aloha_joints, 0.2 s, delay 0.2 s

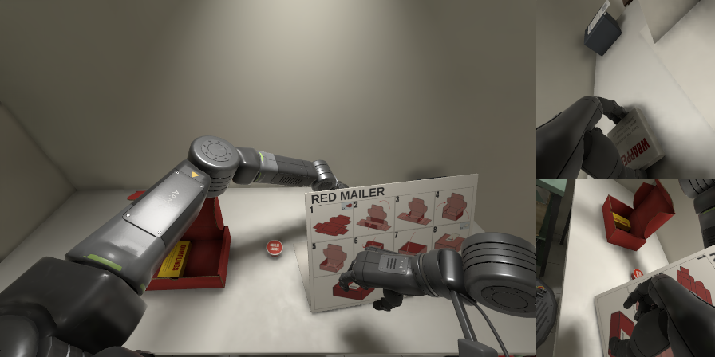R joints 76 53 -78 135 83 -59 0, 305 -75 952, 0 1 -100, 18 98 1, 29, tips 15 16 124, 15 77 125, 6 43 74, -9 40 66, -21 39 60. L joints 91 10 -116 61 88 -29 3, 629 -2 837, 15 12 -98, -61 79 0, 76, tips 15 -3 124, 23 -94 126, 6 -93 125, -10 -40 62, -21 -40 56. Torso joints 291. Base. Head 22 38. Camera 94 31 1391, 70 30 -64, 38 -93 -2
[1.583, 0.178, -2.028, 1.068, 1.529, -0.506, 0.055, 0.79, 0.015, -0.003, 0.124, 0.023, -0.094, 0.126, 0.006, -0.093, 0.125, -0.010, -0.040, 0.062, -0.021, -0.040, 0.056, 1.334, 0.928, -1.353, 2.348, 1.441, -1.030, 0.001, 0.30, 0.015, 0.016, 0.124, 0.015, 0.077, 0.125, 0.006, 0.043, 0.074, -0.009, 0.040, 0.066, -0.021, 0.039, 0.060, 0.291, 0.000, 0.000, 0.000, 0.386, 0.661]

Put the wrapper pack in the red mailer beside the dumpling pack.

[1.634, 0.201, -1.999, 1.114, 1.540, -0.558, 0.058, 0.64, 0.015, -0.011, 0.125, 0.023, -0.090, 0.126, 0.006, -0.088, 0.125, -0.010, -0.041, 0.057, -0.021, -0.041, 0.053, 1.334, 0.928, -1.353, 2.349, 1.441, -1.030, 0.001, 0.30, 0.015, 0.016, 0.124, 0.015, 0.077, 0.125, 0.006, 0.043, 0.075, -0.009, 0.040, 0.066, -0.021, 0.039, 0.060, 0.291, 0.000, 0.000, 0.000, 0.386, 0.660]
